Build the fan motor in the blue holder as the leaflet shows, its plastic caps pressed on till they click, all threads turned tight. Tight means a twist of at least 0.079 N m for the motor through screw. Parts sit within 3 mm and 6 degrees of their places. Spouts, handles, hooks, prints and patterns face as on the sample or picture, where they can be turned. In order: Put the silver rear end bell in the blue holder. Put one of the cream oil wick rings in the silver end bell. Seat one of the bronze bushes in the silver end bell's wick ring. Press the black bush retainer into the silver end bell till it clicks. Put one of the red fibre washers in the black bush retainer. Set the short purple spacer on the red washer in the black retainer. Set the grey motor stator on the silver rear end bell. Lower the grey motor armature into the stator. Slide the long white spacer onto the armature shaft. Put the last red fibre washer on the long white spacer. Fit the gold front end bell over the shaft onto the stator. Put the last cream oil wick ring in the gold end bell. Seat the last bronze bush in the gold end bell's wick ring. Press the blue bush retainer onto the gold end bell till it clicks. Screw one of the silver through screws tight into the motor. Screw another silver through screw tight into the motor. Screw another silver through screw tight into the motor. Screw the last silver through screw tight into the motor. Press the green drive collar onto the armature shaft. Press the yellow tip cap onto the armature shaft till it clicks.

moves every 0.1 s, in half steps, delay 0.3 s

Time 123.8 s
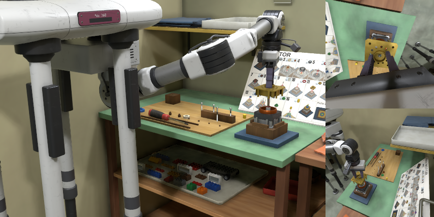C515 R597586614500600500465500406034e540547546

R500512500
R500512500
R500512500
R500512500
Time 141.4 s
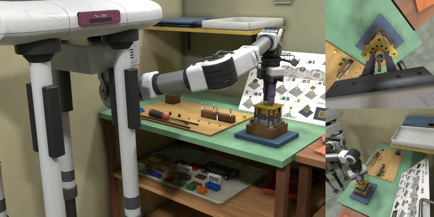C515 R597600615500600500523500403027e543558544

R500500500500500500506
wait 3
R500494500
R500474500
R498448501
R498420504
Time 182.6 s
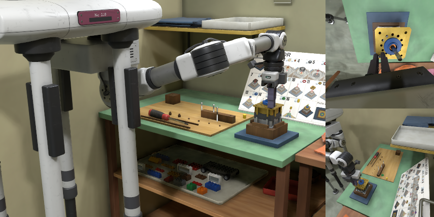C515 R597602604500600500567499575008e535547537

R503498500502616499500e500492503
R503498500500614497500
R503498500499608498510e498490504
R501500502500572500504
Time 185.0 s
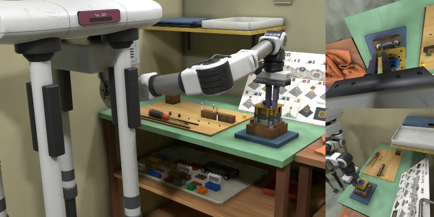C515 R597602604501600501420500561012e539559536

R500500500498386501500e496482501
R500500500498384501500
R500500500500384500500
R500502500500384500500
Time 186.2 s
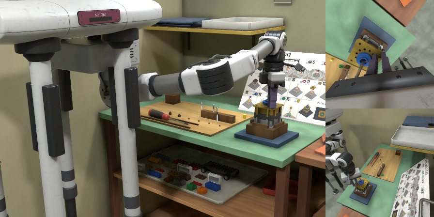C515 R597602604501600500517500401012e539559536

R500500500500470500500
hold
R500502500500500500488
hold
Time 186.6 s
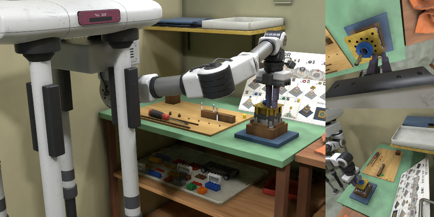C515 R597602604501600500570500429012e540562536

hold
hold
hold
hold
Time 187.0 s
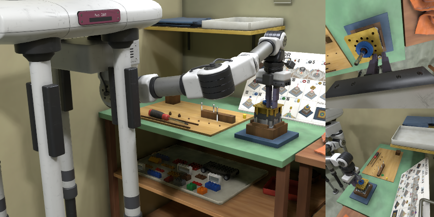C515 R597602604501600500571500429009e540562536

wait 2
R500500500500544500500
R500500500500588500500
R500500500500614500500
R500500500500614500500
R500500500500616500500
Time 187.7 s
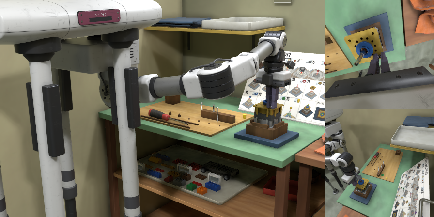C515 R597602604501600500564500423008e539562536

R500500500500616500500
R500498500500616500500
R500498500500614500500
R501498502500614500500
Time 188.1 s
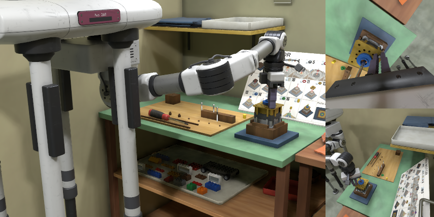C515 R597602604500600500481500402008e538558536

R501498502500616500500
R501498502500616500500
R501498502500616497500
R501498502499616498500
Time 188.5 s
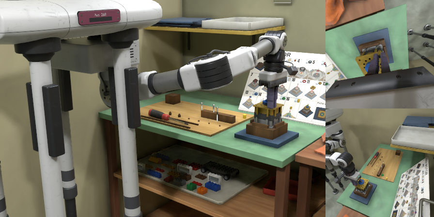C515 R597602604500600500417500444008e537554536

R501498502500616500500
R501498502502614499500
R501498502502614499500e494484502
R502498503502616499500e498494501
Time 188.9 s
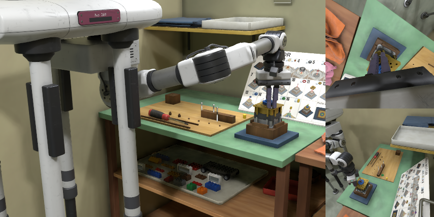C515 R597602604500600500402500521008e536550537

R502498503499616498500
R502498503499616498500e501498502
R501498502500616497500e502506499
R501498502502616499500
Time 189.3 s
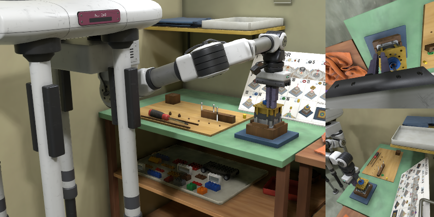C515 R597602604500600500438500578008e535548537

R503498500502614499500e501500502
R503498500500614500500e501500502
R503498500500616500500
R503498500499616498500e500500500
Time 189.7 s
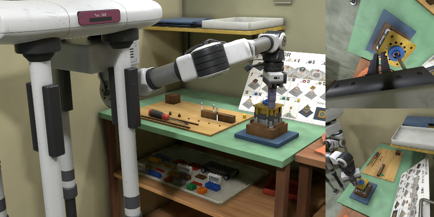C515 R597602604501600500513500599008e535547537

R503498500499616498500e502506499
R503498500499616498500
R501498502502616499500
R501498502502616499500
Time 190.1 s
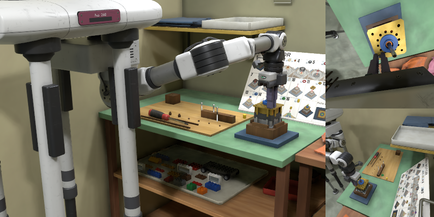C515 R597602604500600500579500561008e535547537

R500498500500608500510e500500500
R500498500500570500504
R500498500500522500500e505520494
R500498500500462500500
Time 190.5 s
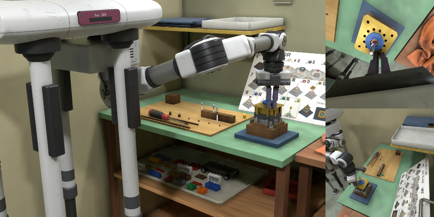C515 R597602604501600500597500476008e534544538

R500498500500416500500
R500500500500390500500
R500502500500384500500
R500500500500384500500
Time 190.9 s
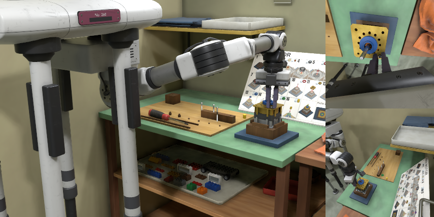C515 R597602604500600500596500473012e536548537

R500500500500384500500
R500500500500384500500
R500502500500384500500
R500500500500384500500
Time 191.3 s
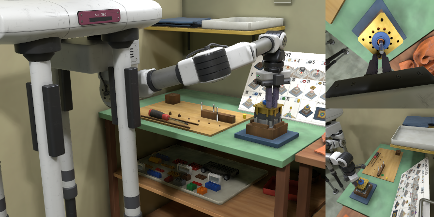C515 R597602604501600500592499540012e537551536

R500500500500384500500
R500500500500384500500
R500500500500386500500
R500500500500386500500
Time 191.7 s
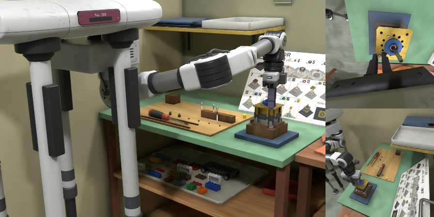C515 R597602604501600500526499597012e538557536

R500500500500384500500e500502500
R500500500500384500500e497492500
R500500500500384500500
R500498500500384500500
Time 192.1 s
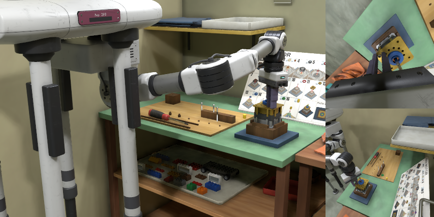C515 R597602604501600500459500591012e539559536

R500500500500384500500
R500500500500386500500e497492500
R500502500500386500500
R500500497500384500500e500498500
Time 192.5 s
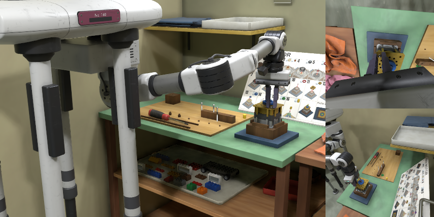C515 R597602604501600500403500524012e539560536

R500500500500384500500
R500500500500384500500e500500500
R500500500500384500500e498488501
R500500500500384500500
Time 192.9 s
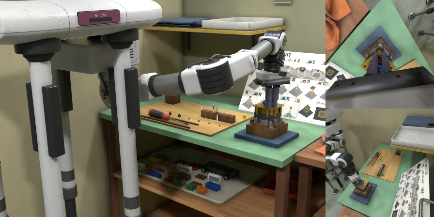C515 R597602604500600500415501448012e539560536

R500500500500384500500
R500502500500384500500
R500500500500384500500
R500500500498386501500
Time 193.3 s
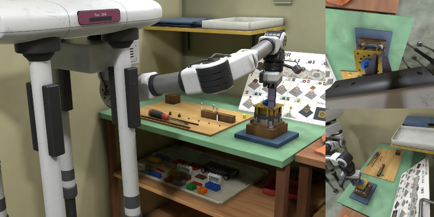C515 R597602604501600500468501405012e538559536

R500498500499392498500
R500500500499428498500
hold
hold
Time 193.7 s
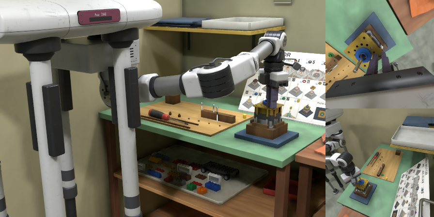C515 R597602604500600500545500411012e539562536

R500500500500500500488
hold
hold
hold
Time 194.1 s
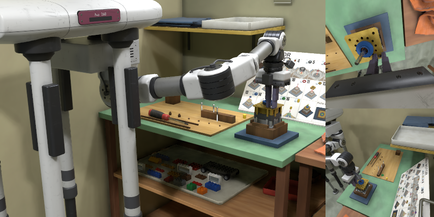C515 R597602604501600500571499429012e540563536

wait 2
R500500500500544500500
R500500500500588500500
R500500500501614502500
R500500500501616502500
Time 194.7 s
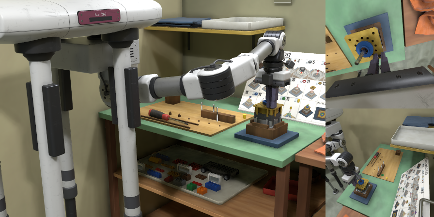C515 R597602604501600500570499429008e540563536

R500500500500616500500
R500500500500616500500
R500500500500616500500
R500500500500616500500
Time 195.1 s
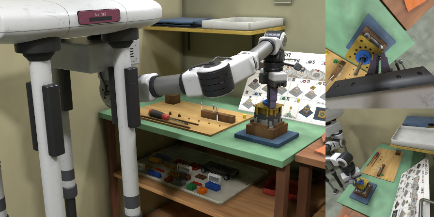C515 R597602604500600500501500400008e539560536

R500500500502614499500e492474499
R501500502502614499500
R501500502500616500500
R501500502500616500500
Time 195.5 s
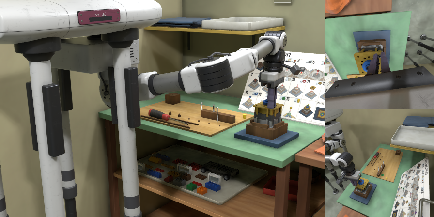C515 R597602604500600500437500423008e538557536

R501500502500616500500
R501500502500616500500
R501500502499616498500
R501500502499614498500
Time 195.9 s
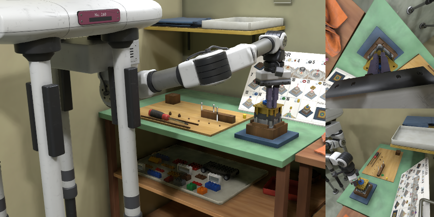C515 R597602604500600501400500491008e537552536

R501500502500614500500e498496501
R501500502502616499500e500506497
R501500502502616499500
R501500502502616499500e499500498
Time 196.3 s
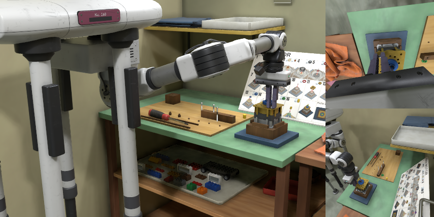C515 R597602604500600500424500564008e535547537

R501500502500616500500e500502500
R501500502500616500500
R501498502500614500500e502504499
R501498502499614498500
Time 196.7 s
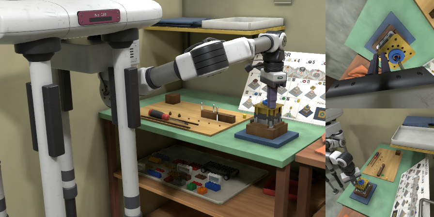C515 R597602604501600500492500600008e535547537

R501498502500616500500e498496501
R501498502500616500500e500502500
R501498502500616500500e502508499
R500498500500616500500
